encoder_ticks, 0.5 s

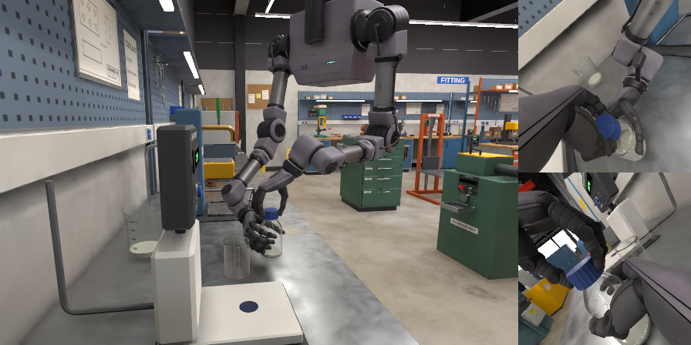R joints 13 -8 39 85 -64 -47, 352 79 66, -36 89 -28, 93 38 1, 48, tips 15 11 124, 23 73 125, 5 76 124, -14 81 121, -35 81 108. L joints -15 -4 101 -155 61 127, 354 61 137, 0 0 -100, -72 69 0, 39, tips 14 -22 124, 23 -75 126, 5 -76 126, -13 -70 122, -33 -70 110. Torso joints 721. Base. Camera 961 738 414, -63 -76 -17, -77 64 0
2191,1956,2489,3016,1325,1511,48,15,11,124,23,73,125,5,76,124,-14,81,121,-35,81,108,1876,1999,3196,285,2739,3488,39,14,-22,124,23,-75,126,5,-76,126,-13,-70,122,-33,-70,110,721,0,0,2048

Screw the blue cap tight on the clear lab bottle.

2191,1956,2489,3016,1325,1511,33,17,50,115,23,53,120,6,61,119,-14,74,120,-44,75,109,2061,2029,3007,391,3093,2953,24,18,-45,118,22,-59,123,5,-65,123,-13,-68,122,-32,-68,110,721,0,0,2048
